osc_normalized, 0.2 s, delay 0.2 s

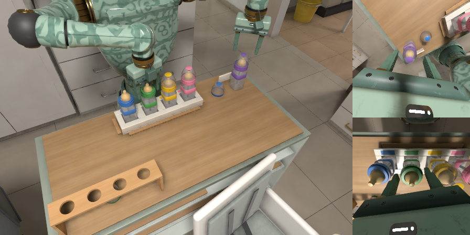R 444 -111 144, 0 0 -100, -22 98 0, 66. L 486 269 224, 0 -1 -100, -70 -71 0, 66. Base. Camera 1050 -308 725, -58 30 -76, 46 89 0

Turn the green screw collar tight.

[0.001, 0.001, 0.004, 0.000, 0.000, 0.068, 0.09, 0.000, 0.000, 0.000, 0.000, 0.000, 0.000, -0.21, 0.000, 0.000, 0.000]
